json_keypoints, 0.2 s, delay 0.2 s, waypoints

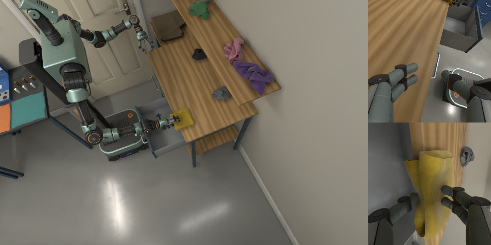R 522 -414 806, 86 5 -50, 50 0 86, 40, tips 0 -29 146, 12 28 147, -12 28 146. L 522 222 910, 10 -72 -68, -96 -24 12, 40, tips 0 29 145, 12 -28 146, -12 -28 146. Base. Camera 417 -1085 2148, 10 43 -90, 93 -35 -6
{"right": {"points": [418.2, -419.8, 866.5, 506.8, -413.7, 780.5, 536.8, -413.8, 832.2], "thumb": [0.0, -28.9, 145.6], "index": [11.5, 28.1, 146.9], "middle": [-11.5, 27.9, 146.4]}, "left": {"points": [510.1, 308.4, 992.0, 493.2, 214.4, 913.5, 550.7, 228.9, 906.4], "thumb": [0.0, 29.0, 145.3], "index": [11.5, -27.7, 146.5], "middle": [-11.5, -27.9, 146.4]}, "base": [0.0, 0.0, 0.000]}

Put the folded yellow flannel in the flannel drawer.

{"right": {"points": [418.5, -419.7, 871.0, 514.1, -413.7, 797.3, 529.5, -413.8, 823.5], "thumb": [0.0, -18.2, 145.9], "index": [11.5, 16.4, 147.2], "middle": [-11.5, 18.3, 146.6]}, "left": {"points": [509.6, 309.3, 992.0, 492.7, 215.2, 913.5, 550.2, 229.8, 906.4], "thumb": [0.0, 29.0, 145.2], "index": [11.5, -27.8, 146.4], "middle": [-11.5, -28.0, 146.3]}, "base": [0.8, 0.0, 0.000]}
